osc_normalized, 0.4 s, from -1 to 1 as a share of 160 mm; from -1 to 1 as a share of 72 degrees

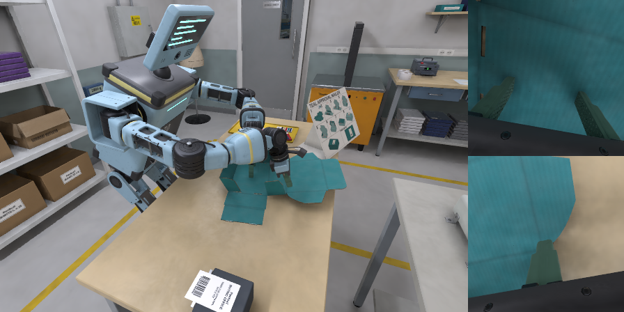R 671 -113 77, 34 4 -94, 11 -99 -1, 0. L 491 36 15, 0 0 -100, 11 -99 0, 85. Base. Camera 690 -885 650, -26 82 -51, 96 29 -2

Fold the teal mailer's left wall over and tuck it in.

[-0.215, -0.031, 0.031, 0.000, 0.011, -0.001, 1.00, 0.000, 0.000, 0.000, 0.000, 0.000, 0.000, -0.54, 0.000, 0.000, 0.000]
